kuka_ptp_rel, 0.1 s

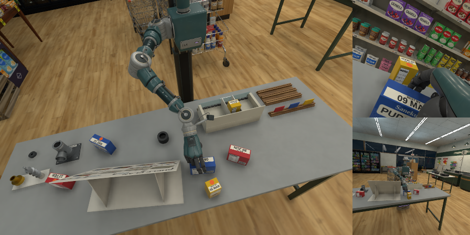R joints 92 26 -120 64 37 -32 101, 799 -134 883, 37 14 -92, 92 -22 33, 64, tips 15 7 124, 24 86 125, 6 86 125, -10 40 66, -22 39 59. Torso joints 655. Base. Camera 1091 -235 1603, -63 5 -78, 22 97 -11

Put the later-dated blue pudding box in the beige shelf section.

GRIP(53.2)
